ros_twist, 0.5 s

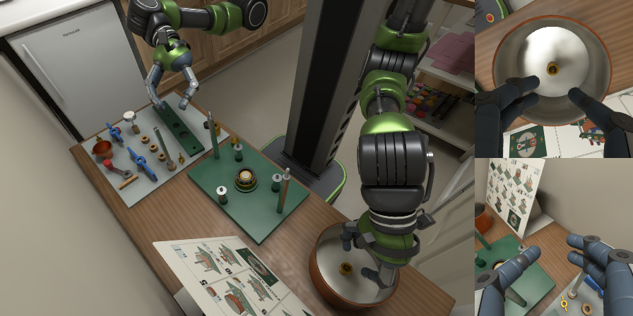R 532 -49 1047, 62 65 -44, 75 -66 9, 31, tips 0 -24 145, 12 23 147, -12 23 147. L 473 431 913, 0 0 -100, 51 86 0, 34, tips 0 26 146, 12 -25 147, -12 -25 147. Base. Camera 725 387 1429, -39 -46 -80, -72 70 -4

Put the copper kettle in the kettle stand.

right_twist: {linear: {x: 0.046, y: -0.031, z: -0.021}, angular: {x: 0.25, y: -0.20, z: -0.96}}
right_gripper: {position: 0.031}
right_thumb: {thumb_x: 0.000, thumb_y: 0.000, thumb_z: 0.000}
right_index: {index_x: 0.000, index_y: 0.000, index_z: 0.000}
right_middle: {middle_x: 0.000, middle_y: 0.000, middle_z: 0.000}
left_twist: {linear: {x: 0.000, y: 0.000, z: 0.000}, angular: {x: 0.00, y: 0.00, z: 0.00}}
left_gripper: {position: 0.034}
left_thumb: {thumb_x: 0.000, thumb_y: 0.000, thumb_z: 0.000}
left_index: {index_x: 0.000, index_y: 0.000, index_z: 0.000}
left_middle: {middle_x: 0.000, middle_y: 0.000, middle_z: 0.000}
cmd_vel: {linear: {x: 0.000, y: 0.000}, angular: {z: 0.000}}
